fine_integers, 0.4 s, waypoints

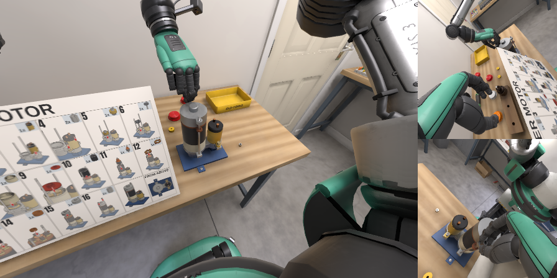R 468 -121 216, 0 0 -100, -98 -22 0, 4, tips 15 36 125, 24 56 126, 6 55 126, -10 40 66, -22 39 60. L 494 213 337, 1 0 -100, -18 98 0, 41, tips 15 -19 124, 24 -75 126, 6 -75 126, -10 -40 66, -21 -39 59. Base. Camera 136 -32 422, 60 -30 -74, -39 -92 5
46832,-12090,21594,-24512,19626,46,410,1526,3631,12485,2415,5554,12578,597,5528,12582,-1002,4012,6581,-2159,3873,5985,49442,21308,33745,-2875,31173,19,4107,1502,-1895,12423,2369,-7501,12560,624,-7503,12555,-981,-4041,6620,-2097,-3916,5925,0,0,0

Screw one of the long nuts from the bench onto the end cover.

46839,-12202,21437,-14708,27759,16,0,1610,4373,12224,2304,5126,12417,597,5270,12350,-997,4010,6100,-2006,3875,5508,49477,21249,33741,-2876,31174,28,4096,1500,-1871,12422,2359,-7526,12557,621,-7531,12550,-987,-4060,6626,-2151,-3949,5887,-6,-9,-2
